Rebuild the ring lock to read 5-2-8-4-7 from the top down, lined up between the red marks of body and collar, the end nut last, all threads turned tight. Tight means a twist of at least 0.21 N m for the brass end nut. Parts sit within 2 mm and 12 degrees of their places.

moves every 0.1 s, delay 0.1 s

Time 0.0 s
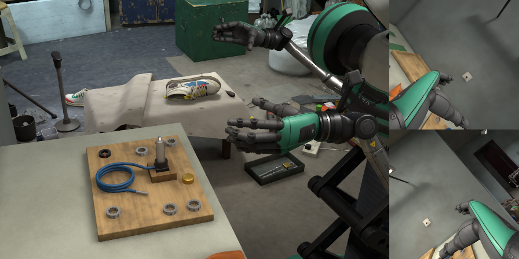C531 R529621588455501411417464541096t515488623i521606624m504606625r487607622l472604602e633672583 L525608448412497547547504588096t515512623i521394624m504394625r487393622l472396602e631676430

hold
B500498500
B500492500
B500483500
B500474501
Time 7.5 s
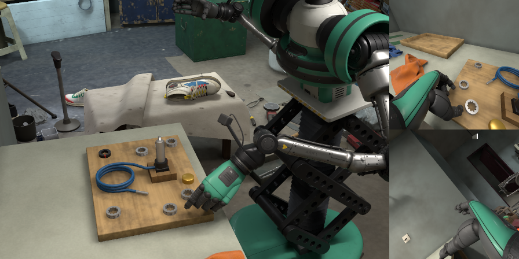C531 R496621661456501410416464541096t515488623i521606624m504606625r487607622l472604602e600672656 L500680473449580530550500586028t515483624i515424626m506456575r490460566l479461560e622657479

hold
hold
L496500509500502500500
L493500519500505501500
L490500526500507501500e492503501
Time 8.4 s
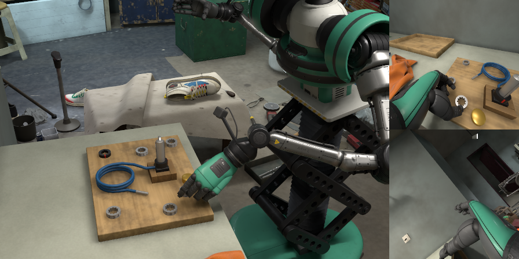C531 R496621661456501410416464541096t515488623i521606624m504606625r487607622l472604602e600672656 L496681484451580535558500581028t515483624i515424626m506456575r490460566l479461560e618659480

hold
hold
L500500500
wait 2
L500501500
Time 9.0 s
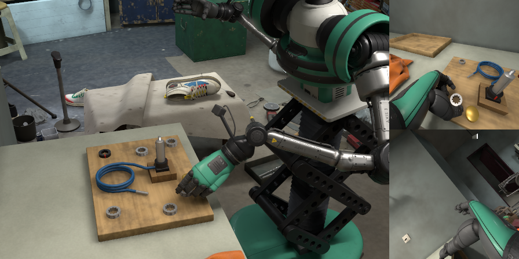C531 R496621661456501410416464541096t515488623i521606624m504606625r487607622l472604602e600672656 L495681487452580536560500580028t515483624i515424626m506456575r490460566l479461560e617660481

L500503500499500500500
L500505500
L500506500
L500506500
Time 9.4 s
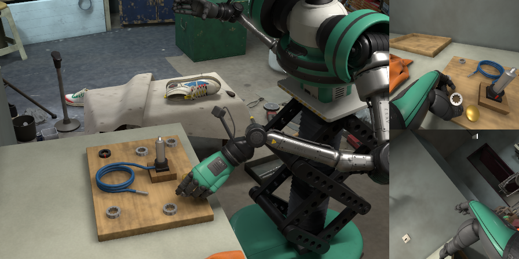C531 R496621661456501410416464541096t515488623i521606624m504606625r487607622l472604602e600672656 L495682487452580536560500580028t515483624i515424626m506456575r490460566l479461560e617660481

L500506500
L500505500
L500504500
L500503500
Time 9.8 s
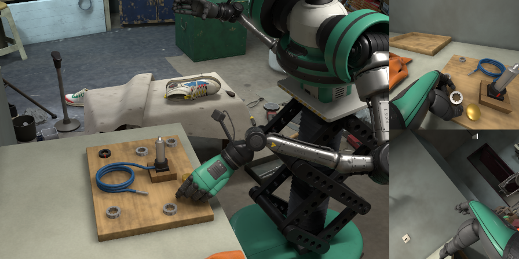C531 R496621661456501410416464541096t515488623i521606624m504606625r487607622l472604602e600672656 L495684487452580536560500580028t515483624i515424626m506456575r490460566l479461560e618661482

L501502500
L500500500
hold
hold
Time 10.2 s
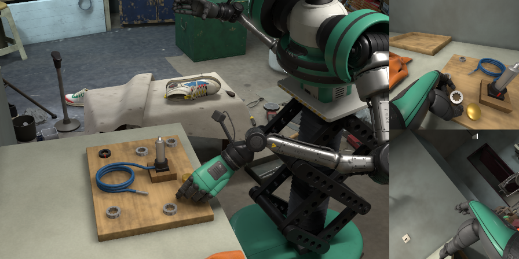C531 R496621661456501410416464541096t515488623i521606624m504606625r487607622l472604602e600672656 L495685487452580536560500580028t515483624i515424626m506456575r490460566l479461560e618661482

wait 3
Lt500494500i500506500
hold
Li500506500
Lt500495500i500506500
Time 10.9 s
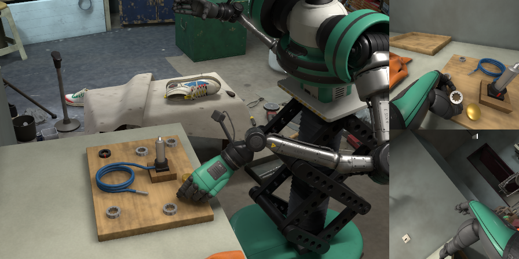C531 R496621661456501410416464541096t515488623i521606624m504606625r487607622l472604602e600672656 L495685487452580536560500580022t515479625i515429626m506456575r490460566l479461560e618661482

Li500506500
Lt500499499i500503499
Lt500494499i501508498m500500499r500500499l500500499
Lt500488497i501512496m500500497r500500497l500500497
Lt500489498i501510498l501500497
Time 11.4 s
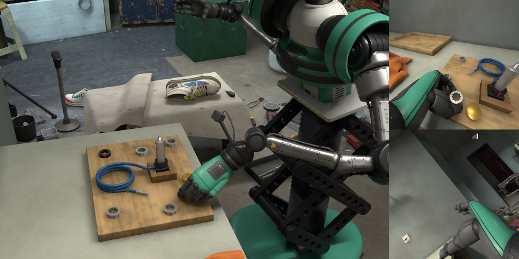C531 R496621661456501410416464541096t515488623i521606624m504606625r487607622l472604602e600672656 L495685487452580536560500580019t515478624i515432626m506456574r490460566l479461560e618661482

L500497500t500493499i500505499m500500497r500500497
L498486501500504500500m500500497r500500497l501500498
L495473502500509500500m500500497l500500498
L492467504500514500500t500492499i501507499m500500497r500500497l500500498
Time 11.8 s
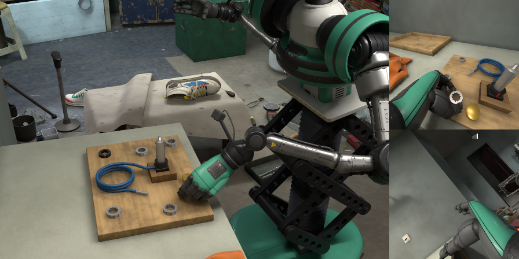C531 R496621661456501410416464541096t515488623i521606624m504606625r487607622l472604602e600672656 L495683487452580536561500579019t515478624i515432625m506456570r490460562l479461556e617660481

L489470505500517499500t500493499i501506499m500500497l500499498
L487473506500518499500t500492498i501508498m500500497r500499498
L485475507500519499500t501491498i502510497m500500497r499499498l500499498
L484475508500519500500t501492498i501508498
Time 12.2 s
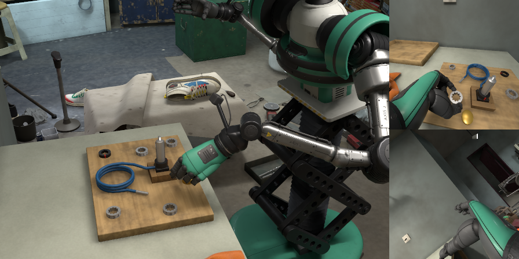C531 R496621661456501410416464541096t515488623i521606624m504606625r487607622l472604602e600672656 L491671489462581545577500564019t515477624i515432626m507456566r491460559l479460554e611654476

L482474509500519500500t501490498i501509498m500499498r500499498l500499498
L482474510500519500500t501492499i501507499
L482474510500518499500t501494499i501506499r500498499
L483476509499517499500m500500501l500500501
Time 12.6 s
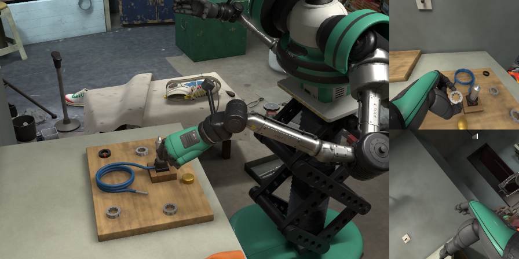C531 R496621661456501410416464541096t515488623i521606624m504606625r487607622l472604602e600672656 L485661493476581554591499541019t515477624i515432625m507455564r490459557l478459551e599650474

L485479508499515500500t500494499r499500501
L491487505500509500500
L497494502
hold
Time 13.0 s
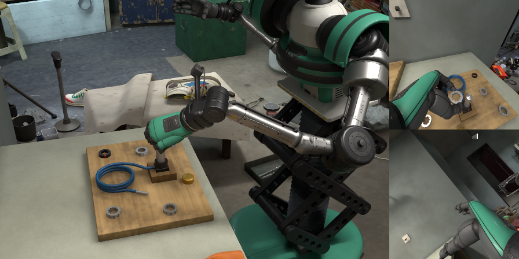C531 R495621661456501410416464541096t515488623i521606624m504606625r487607622l472604602e600672656 L479653497488582557597499522019t515478624i515432626m507455564r490458558l478459552e587647476

hold
L500500500
hold
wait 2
L499499507500501500500
